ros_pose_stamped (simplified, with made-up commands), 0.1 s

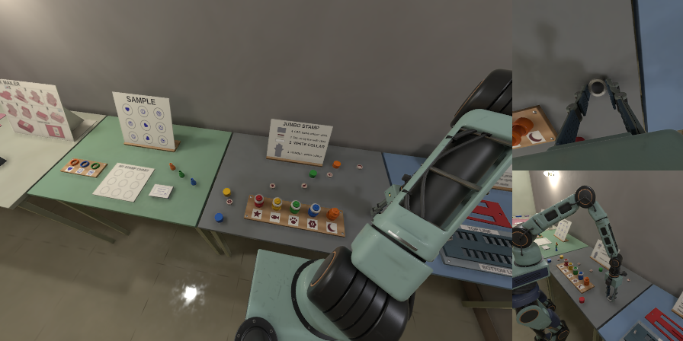R 398 -319 28, 1 -1 -100, 0 -100 1, 38. Base. Camera -8 149 772, 57 11 -81, 19 -98 0
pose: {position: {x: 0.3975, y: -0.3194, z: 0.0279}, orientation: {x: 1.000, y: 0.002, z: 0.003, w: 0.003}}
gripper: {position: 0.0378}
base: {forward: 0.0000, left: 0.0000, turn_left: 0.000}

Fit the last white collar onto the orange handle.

pose: {position: {x: 0.3938, y: -0.3059, z: 0.0509}, orientation: {x: 1.000, y: 0.002, z: 0.003, w: 0.003}}
gripper: {position: 0.0288}
base: {forward: -0.0001, left: 0.0000, turn_left: 0.000}
